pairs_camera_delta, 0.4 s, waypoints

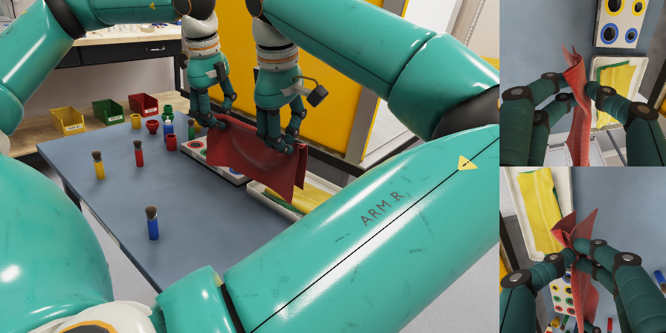R 58 -38 550, 12 75 65, -69 53 -50, 0, tips 0 -16 144, 12 -2 146, -12 -1 144. L -65 -96 664, 11 75 65, 68 -53 51, 1, tips 0 11 144, 12 -13 145, -12 -2 146. Base. Camera 470, 7 -86 -50

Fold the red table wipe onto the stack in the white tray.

R: position x=+0 y=+0 z=+0 thumb thumb_x=+0 thumb_y=+3 thumb_z=-1 index index_x=+0 index_y=-4 index_z=-2 middle middle_x=+0 middle_y=-1 middle_z=-1 | L: position x=-1 y=+0 z=+1 grip=-1 thumb thumb_x=+0 thumb_y=-5 thumb_z=-2 index index_x=+0 index_y=+0 index_z=+0 middle middle_x=+0 middle_y=+5 middle_z=-2 | base forward=+0 left=-21 turn_left=+0.0
